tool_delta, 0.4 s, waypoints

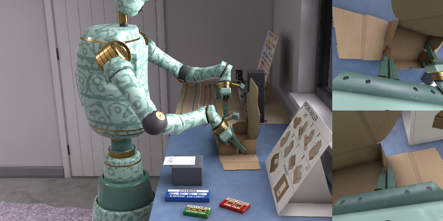R 291 671 1691, 67 74 0, -4 3 -100, 2. L 256 593 1940, 0 94 -33, -4 -33 -94, 2. Base. Camera 702, -1 28 96, 100 4 0

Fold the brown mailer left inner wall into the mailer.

R499502501506500507498 L514399474499499500504 B500500500
